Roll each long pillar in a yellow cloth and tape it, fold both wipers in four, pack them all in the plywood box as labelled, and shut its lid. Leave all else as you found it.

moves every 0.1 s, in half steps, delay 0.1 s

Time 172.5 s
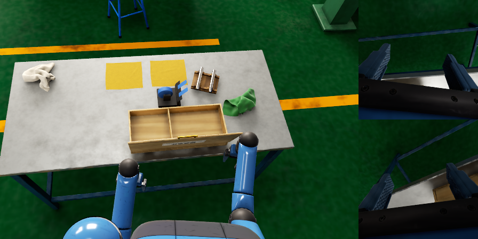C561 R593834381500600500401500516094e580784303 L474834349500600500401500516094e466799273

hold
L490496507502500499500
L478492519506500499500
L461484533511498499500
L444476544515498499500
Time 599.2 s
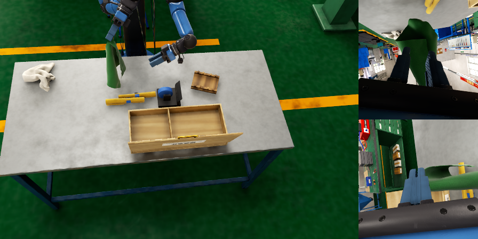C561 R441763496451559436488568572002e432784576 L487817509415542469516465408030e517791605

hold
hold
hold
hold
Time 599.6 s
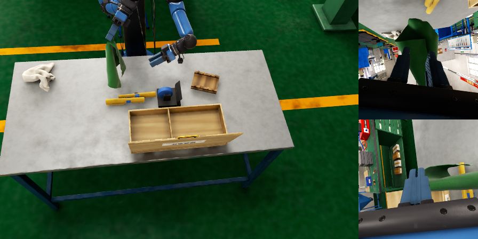C561 R441763496451559436488568572002e432784576 L487817509415542469516465408030e517791605

hold
hold
hold
hold
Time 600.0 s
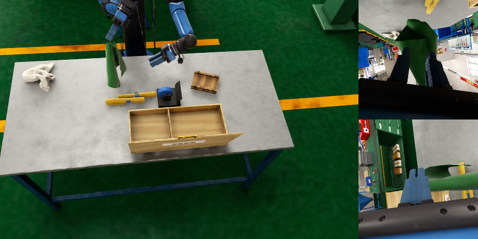C561 R441763496451559436488568572002e432784576 L487817509415542469516465408030e517791605

hold
hold
hold
hold
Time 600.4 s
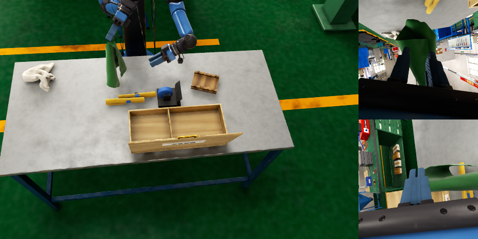C561 R441763496451559436488568572002e432784576 L487817509415542469516465408030e517791605

hold
hold
hold
hold
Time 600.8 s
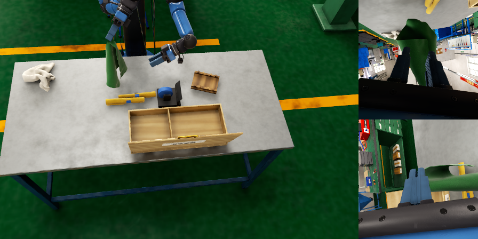C561 R441763496451559436488568572002e432784576 L487817509415542469516465408030e517791605

hold
hold
hold
hold
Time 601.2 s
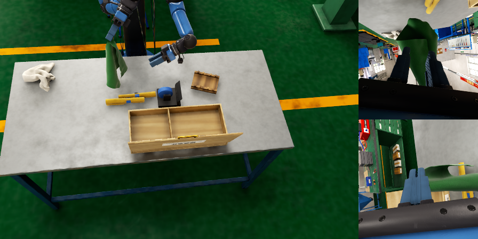C561 R441763496451559436488568572002e432784576 L487817509415542469516465408030e517791605

hold
hold
hold
hold
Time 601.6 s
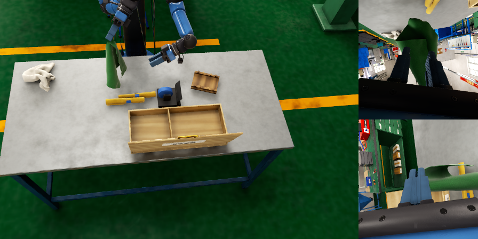C561 R441763496451559436488568572002e432784576 L487817509415542469516465408030e517791605

hold
hold
hold
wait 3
R500500500500494500500 L498500501
